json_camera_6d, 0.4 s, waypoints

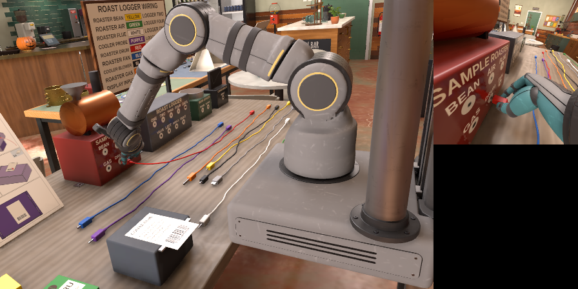R -268 48 1021, -45 68 58, 47 -37 80, 1, tips 13 31 104, 14 51 105, 5 38 53. Base. Camera 448, -8 -92 -37
{"arm": {"position": [-0.268, 0.048, 1.021], "rotation": [-0.761, -0.629, 0.155, 0.469, -0.370, 0.802], "gripper": 0.001, "thumb": [0.013, 0.031, 0.104], "index": [0.014, 0.051, 0.105], "middle": [0.005, 0.038, 0.053]}, "base": [0.000, 0.000, 0.000]}

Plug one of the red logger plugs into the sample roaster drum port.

{"arm": {"position": [-0.278, 0.048, 1.022], "rotation": [-0.761, -0.631, 0.153, 0.467, -0.369, 0.804], "gripper": 0.000, "thumb": [0.018, 0.054, 0.093], "index": [0.018, 0.025, 0.093], "middle": [0.005, 0.038, 0.053]}, "base": [0.000, 0.000, 0.000]}
